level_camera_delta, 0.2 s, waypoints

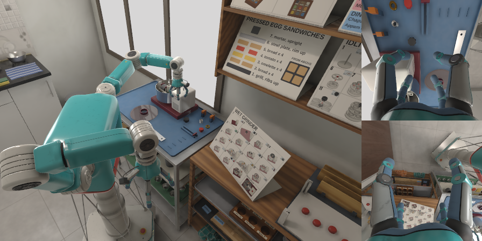R -101 640 461, 0 100 0, -7 0 100, 126, tips 0 -73 123, 72 0 123, 0 72 123, -72 0 123. L -12 803 1254, 5 100 -5, -7 -5 -100, 63, tips 0 38 123, 38 0 123, 0 -38 123, -38 0 123. Base. Camera 1035, 0 63 78, 100 0 0

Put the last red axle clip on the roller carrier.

R500500500i500500500r500500500 L530532454501500501501t500499501i500500500m500500500 B500500500
